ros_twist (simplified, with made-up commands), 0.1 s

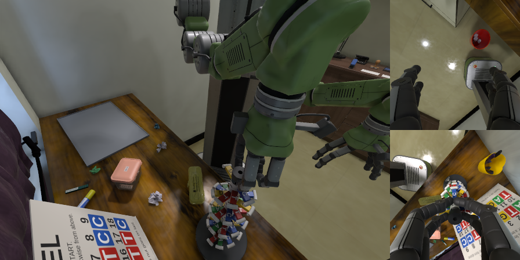R 605 78 303, 0 0 -100, 98 19 0, 0, tips 18 -9 142, 18 5 140, -18 19 146, -18 -19 146. L 359 390 156, 0 0 -100, 0 -100 0, 126, tips 18 74 147, 18 -74 147, -18 -74 147, -18 74 147. Base. Camera 840 27 579, -76 -19 -63, -27 96 3

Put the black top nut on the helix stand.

right_twist: {linear: {x: 0.031, y: -0.009, z: -0.001}, angular: {x: -0.01, y: 0.00, z: -1.62}}
right_gripper: {position: 0.017}
right_thumb: {thumb_x: 0.000, thumb_y: 0.015, thumb_z: -0.006}
right_index: {index_x: 0.000, index_y: -0.020, index_z: -0.005}
right_middle: {middle_x: 0.000, middle_y: -0.016, middle_z: -0.009}
right_ring: {ring_x: 0.000, ring_y: 0.017, ring_z: -0.009}
left_twist: {linear: {x: 0.000, y: 0.000, z: 0.000}, angular: {x: 0.00, y: 0.00, z: 0.00}}
left_gripper: {position: 0.126}
left_thumb: {thumb_x: 0.000, thumb_y: 0.000, thumb_z: 0.000}
left_index: {index_x: 0.000, index_y: 0.000, index_z: 0.000}
left_middle: {middle_x: 0.000, middle_y: 0.000, middle_z: 0.000}
left_ring: {ring_x: 0.000, ring_y: 0.000, ring_z: 0.000}
cmd_vel: {linear: {x: 0.000, y: 0.000}, angular: {z: 0.00}}
